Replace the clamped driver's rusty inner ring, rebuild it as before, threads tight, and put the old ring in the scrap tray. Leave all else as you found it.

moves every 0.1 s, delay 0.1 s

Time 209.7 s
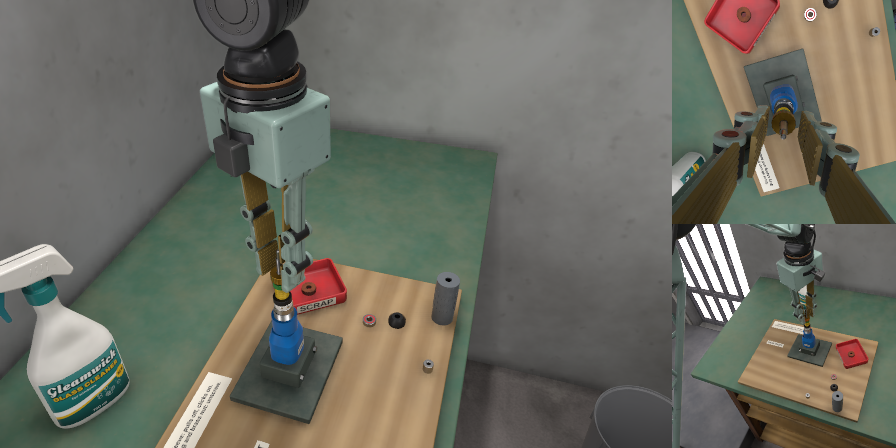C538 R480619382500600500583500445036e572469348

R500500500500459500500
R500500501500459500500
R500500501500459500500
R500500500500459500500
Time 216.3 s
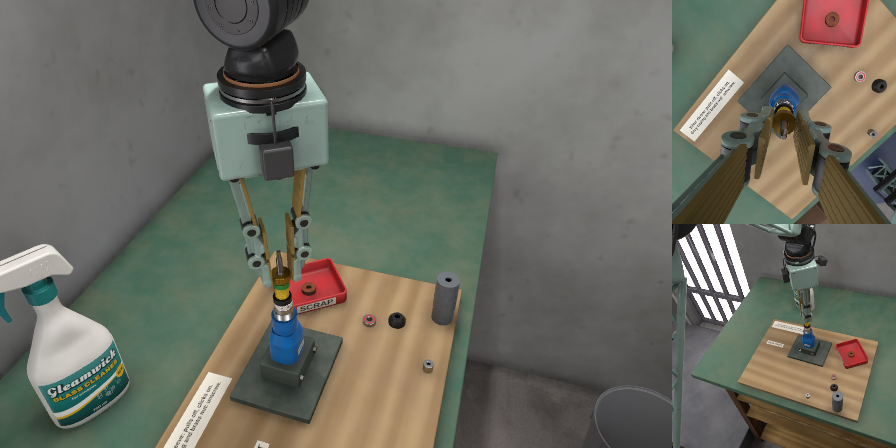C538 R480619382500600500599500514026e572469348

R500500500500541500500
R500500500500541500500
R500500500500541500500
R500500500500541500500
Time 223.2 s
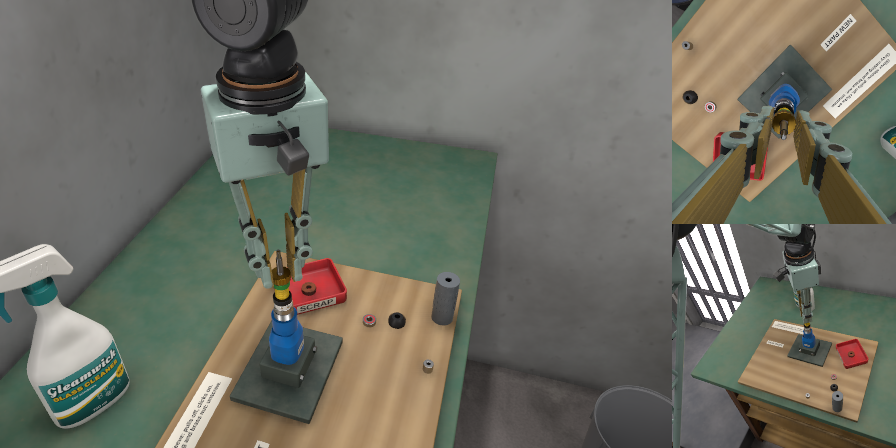C538 R480619382500600500401500489026e572469348

R500500500500541500500
R500500500500541500500
R500500500500541500500
R500500500500542500500
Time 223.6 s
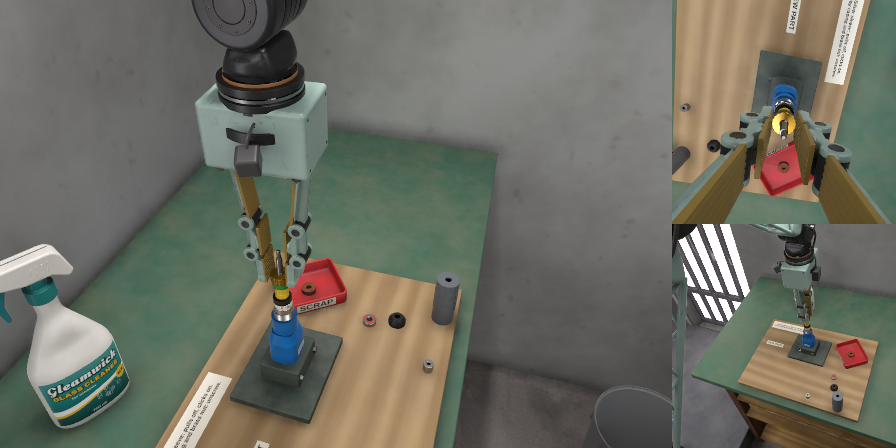C538 R480619382500600500409500541026e572469348

R500500500500541500500
R500500500500541500500
R500500500500541500500
R500500500500541500500
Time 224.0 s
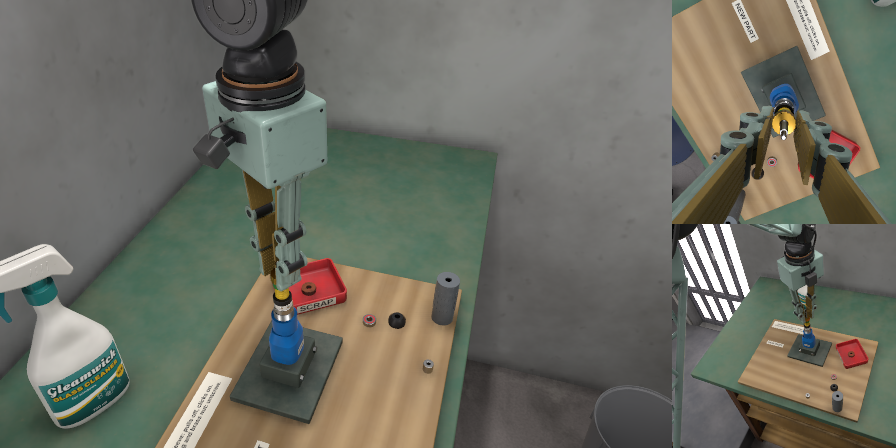C538 R480619382500600500448501586026e572469348

R500500500500541500500
R500500500500541500500
R500500500500541500500
R500500500500541500500
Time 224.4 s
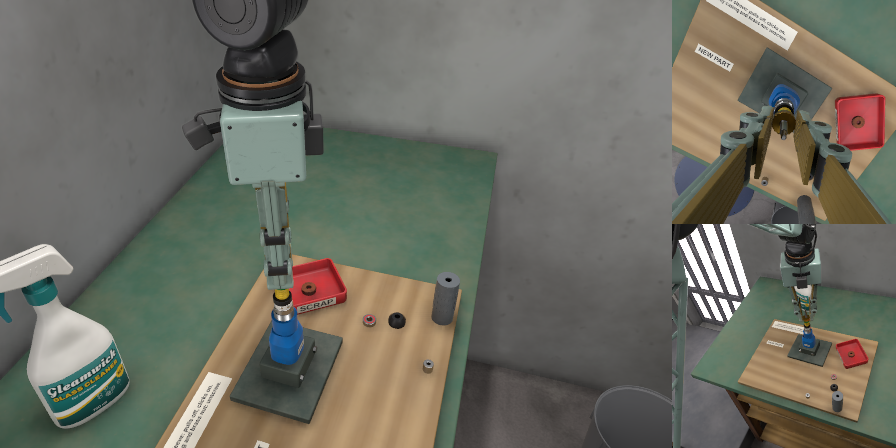C538 R480619382500600499514501599026e572469349

R500500500500542500500
R500500500501542500500
R500500500501541500500
R500500500500541500500
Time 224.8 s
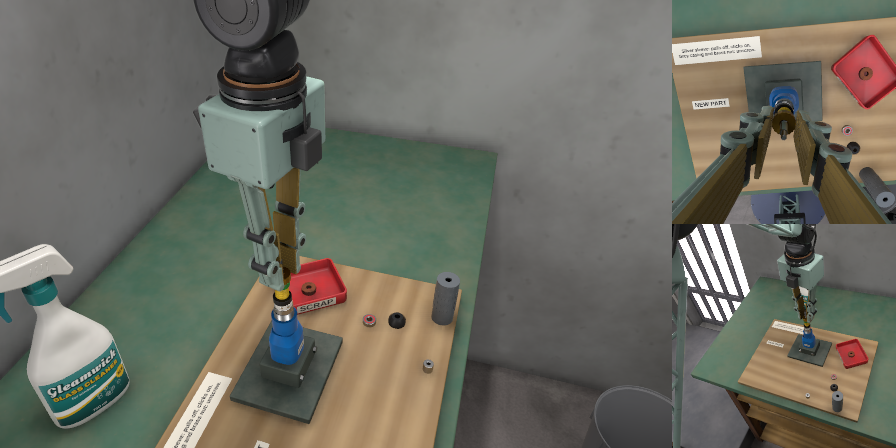C538 R480619382500600500568500573026e572469348

R500500500499541500500
R500500500500541500500
R500500500500541500500
R500500500500541500500
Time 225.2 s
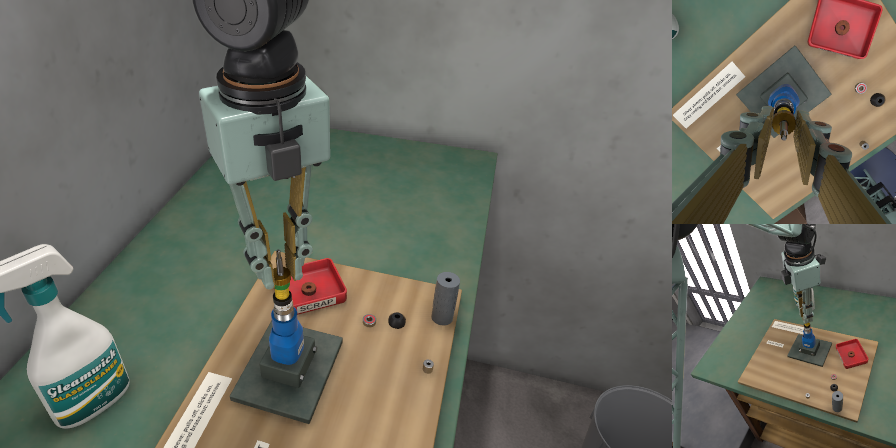C538 R480619382500600500596500528026e572469348

R500500500500541500500
R500500500500541500500
R500500500500541500500
R500500500500541501500
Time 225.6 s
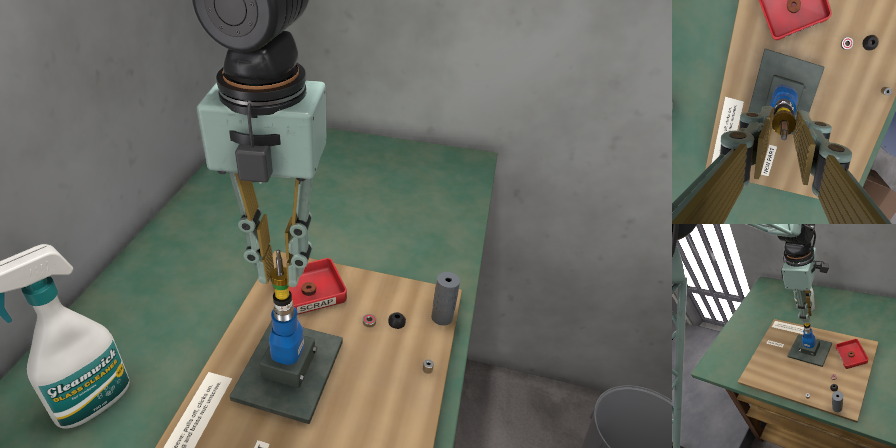C538 R480619382500600500595500469026e572469348

R500500500500541501500
R500500500500541500500
R500500500500541500500
R500500500500541500500
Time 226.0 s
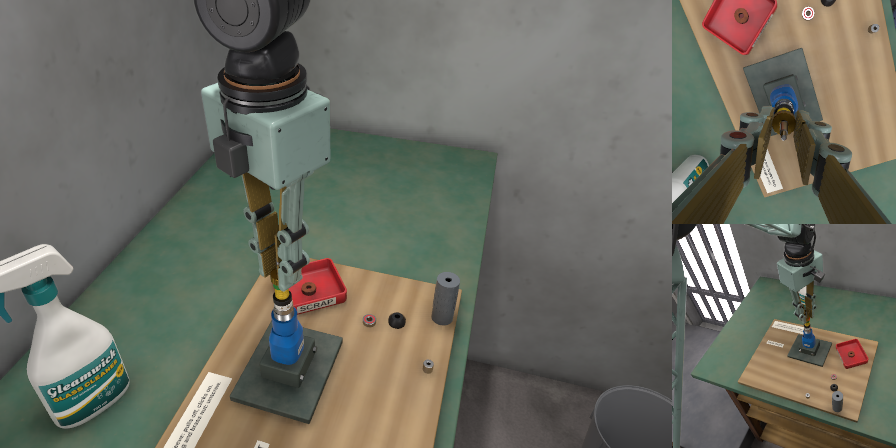C538 R480619382500600500560500420026e572469348

R500500500500541500500
R500500500500541500500
R500500500500541500500
R500500500500539500500
